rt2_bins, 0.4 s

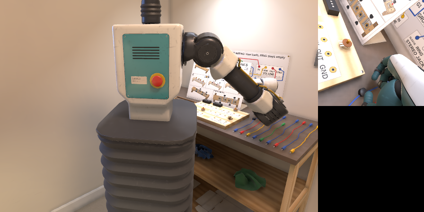R 477 -494 32, 0 1 -100, 100 0 0, 14, tips 18 27 107, 17 67 108, 6 43 74, -10 40 66, -21 39 60. Base. Camera -738 -151 510, 93 16 -35, 16 -99 -2

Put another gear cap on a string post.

0 126 126 122 128 128 128 218 128 128 128 128 128 128 128 128 128 128 128 128 128 128 128 128 128 128
